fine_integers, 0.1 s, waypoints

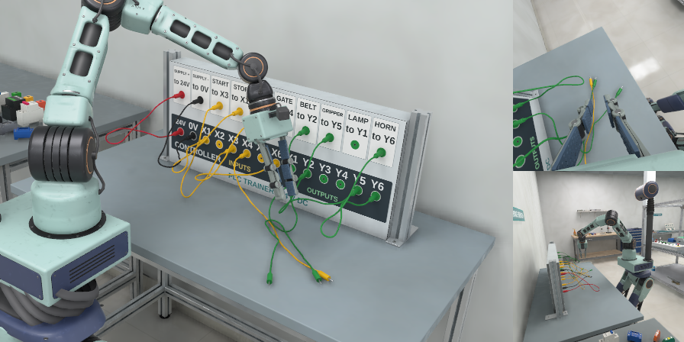R 405 -292 194, -11 -44 -89, -97 25 0, 27. Base. Camera -715 -863 796, 79 46 -41, 52 -85 6
40458,-29200,19410,16827,-21683,4070,2749,0,0,0

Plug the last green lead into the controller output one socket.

38818,-29587,17751,14851,-22771,3608,2662,46,7,-4
